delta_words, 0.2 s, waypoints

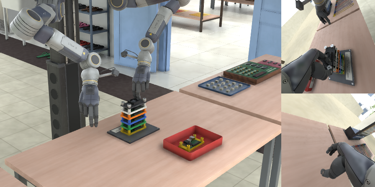R -176 718 1522, 0 100 0, 6 0 -100, 57, tips 15 11 124, 24 83 125, 7 83 125, -10 40 66, -22 39 59. L -4 725 1807, 0 100 0, 21 0 98, 9, tips 17 -33 124, 23 -57 125, 6 -58 125, -10 -41 59, -21 -40 53. Base. Camera 1686, 0 37 93, 100 -1 0

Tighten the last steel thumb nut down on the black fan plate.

R right 0 tipaway 0 open 1t499500500i500500500r500500500l500500500 L right 2 up 1 near 1 cw 28 close 9t499489497i499505498m500505498r500499499l500500499 B500500500
